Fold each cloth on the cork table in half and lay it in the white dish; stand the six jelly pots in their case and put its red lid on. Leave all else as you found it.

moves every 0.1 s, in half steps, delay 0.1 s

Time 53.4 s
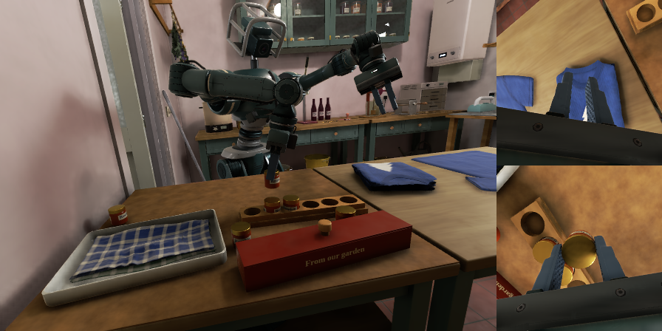C515 R514551395475597507521499598039e460483420 L599515413513588455421537549018e605469512

R585506452
R566518462
R545528474
R521532486
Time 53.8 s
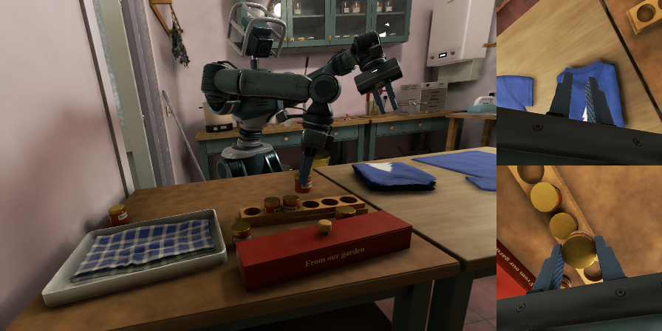C515 R531552385475597506521499598039e482486420 L599515413513588455421537549018e605469512

R507526493
R500516498
hold
hold
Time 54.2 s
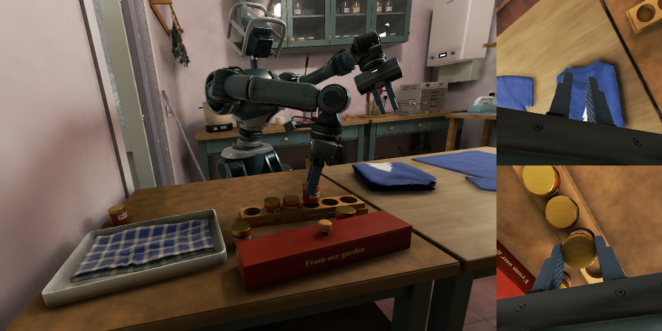C515 R534557383476597506521500598039e487489421 L599515413513588455421537549018e605469512

hold
R498504500
R500510500
R500520502
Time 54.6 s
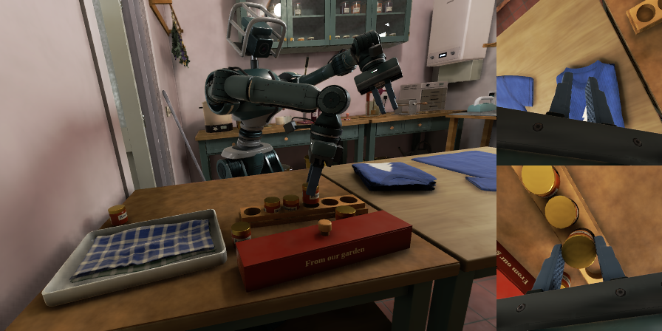C515 R534558383476597506521500598039e487489421 L599515413513588455421537549018e605469512

R500526502
R500528502
R500524500
R500516500
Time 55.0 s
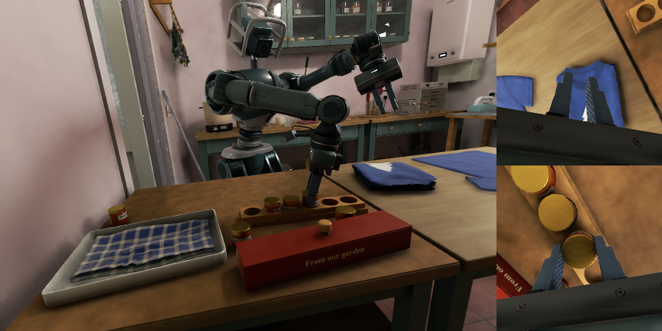C515 R534563383476597506521500598039e488492421 L599515413513588455421537549018e605469512

R500508500500500500518
hold
hold
hold
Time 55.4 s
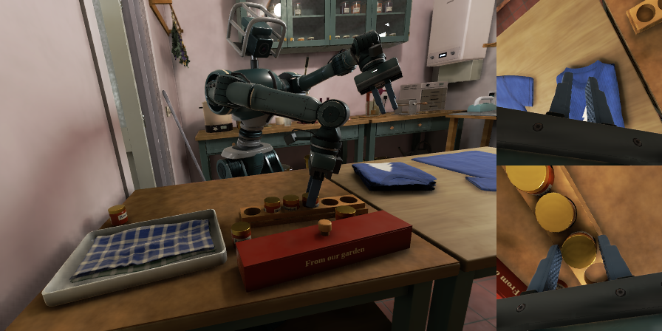C515 R534565383476597506521500598053e488493422 L599515413513588455421537549018e605469512

R500498500
R500492500
R500482500
R502468496498502498500
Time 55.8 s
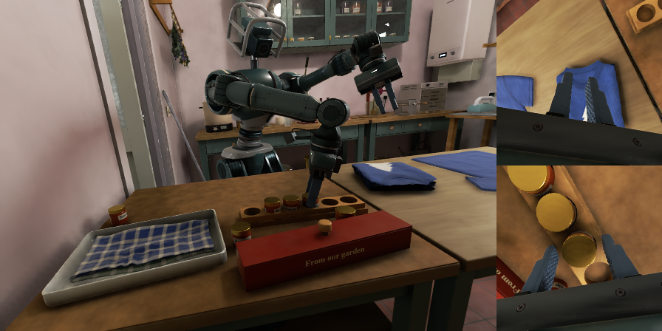C515 R534564383475597506521500598057e488493422 L599515413513588455421537549018e605469512

R507462493497504494500
R516470483495510486500
R522484474492514479500
R529494465490516475500
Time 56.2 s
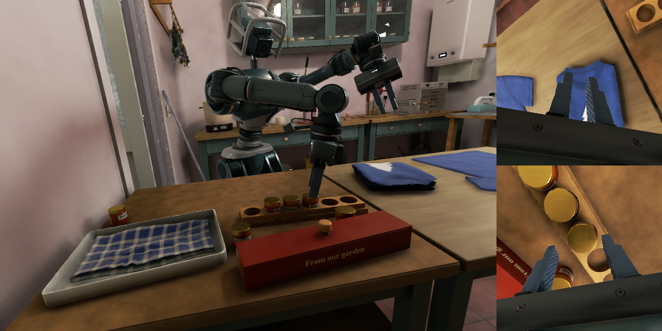C515 R536557381483598504526501597057e486489421 L599515413513588455421537549018e605469512

R534498461488518473500
R534500461489520471500
R532500461489520471500
R532500461489518471500
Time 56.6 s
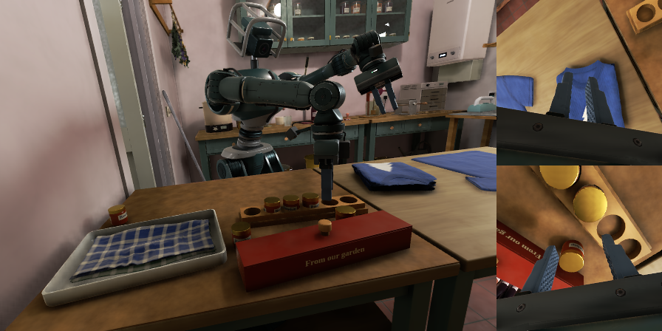C515 R543557373502600497539502592057e484490421 L599515413513588455421537549018e605469512

R532500463488516473500
R525500470492514479500
R516500479495510486500
hold
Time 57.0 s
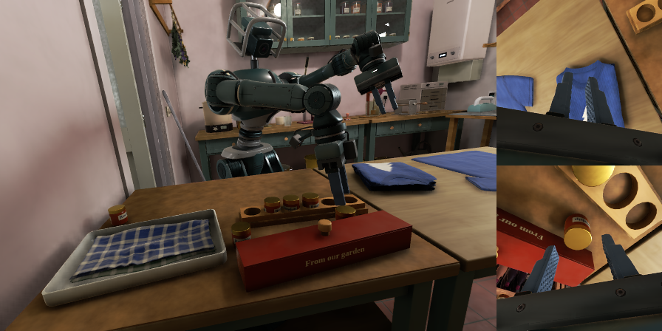C515 R549557366518598489549500587057e483492421 L599515413513588455421537549018e605469512

hold
R500498500
hold
R500500500
R500510500
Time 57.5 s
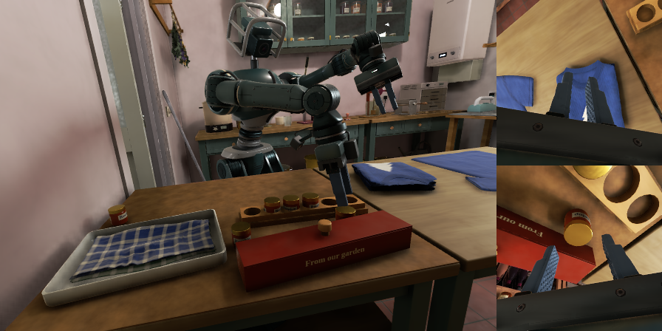C515 R549557365520597488550500586057e483493421 L599515413513588455421537549018e605469512

R502522500498500500500
R502536498
R500546500
R500540500
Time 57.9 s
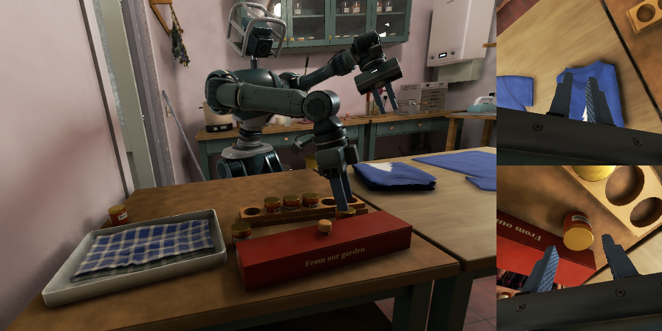C515 R550561365520597487550501586057e483494421 L599515413513588455421537549018e605469512

R500526500
R500512498
hold
R500500500
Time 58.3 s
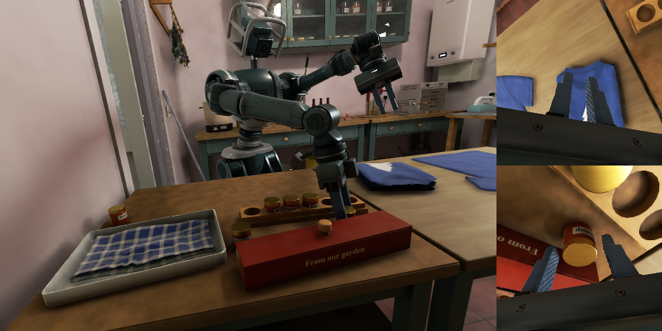C515 R549567365520597487550501586057e484498421 L599515413513588455421537549018e605469512

R500500500500498500460
R500500500500498500460
R500500500500500500460
R500500500500502500460
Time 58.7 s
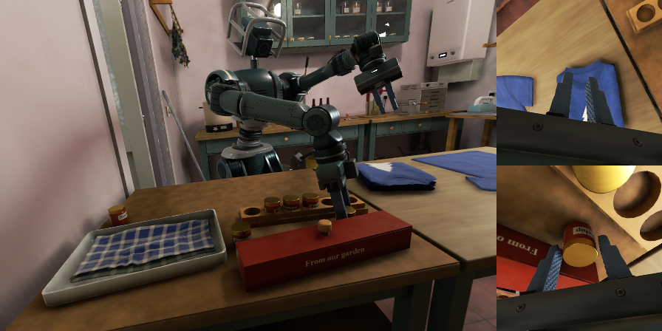C515 R550567365521597487549501587044e485498421 L599515413513588455421537549018e605469512

R500500500500500500490
R500500500500500500490
R500498500500500500490
R500488500
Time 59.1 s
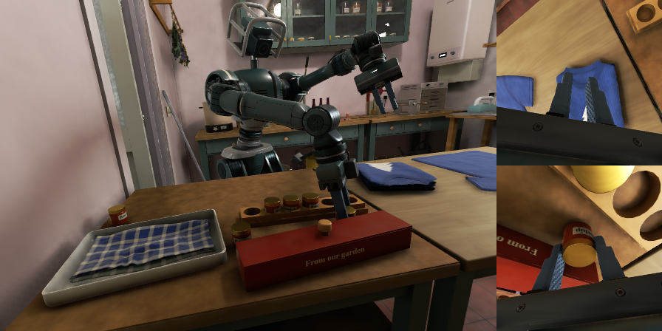C515 R550567365521597487550501587039e485498421 L599515413513588455421537549018e605469512

R500476502500498500500
R505460511500492500500
R512452523500486500500
R522460544500478500500e486472495
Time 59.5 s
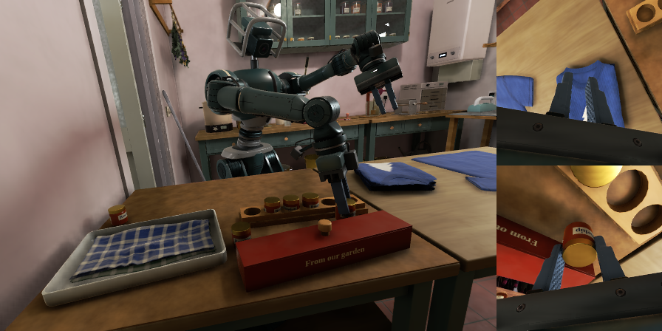C515 R550561366521597488547501588039e483495421 L599515413513588455421537549018e605469512

R530476563500474500500e486476497
R535492574500472500500
R537500574502474500500
R529504557502478500500
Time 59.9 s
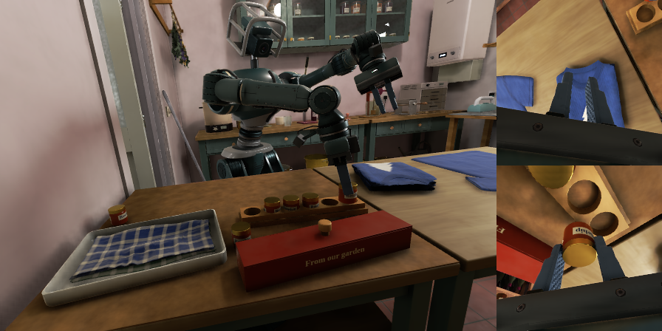C515 R557557380523597492530501596039e480491420 L599515413513588455421537549018e605469512

R519504536500484500500
R508504517
hold
hold
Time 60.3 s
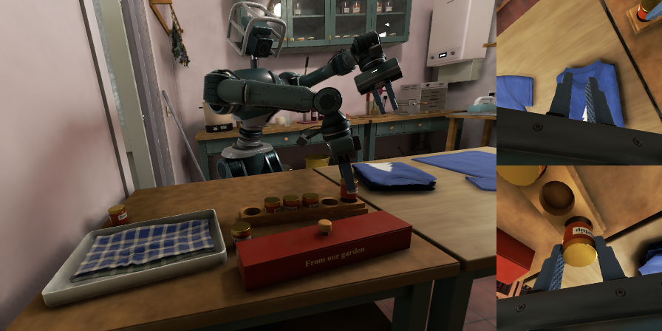C515 R560558386523597494521501598039e481491420 L599515413513588455421537549018e605469512

hold
R500504502
R498508502
R498518502
R498526502
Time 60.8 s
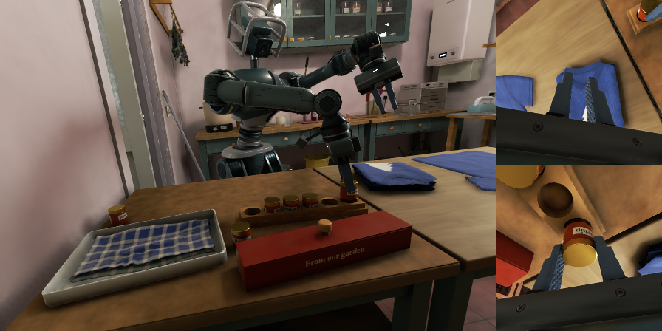C515 R560559386523597494521501598039e481491420 L599515413513588455421537549018e605469512

R498530502
R500530500
R500522500
R500512500500500500518
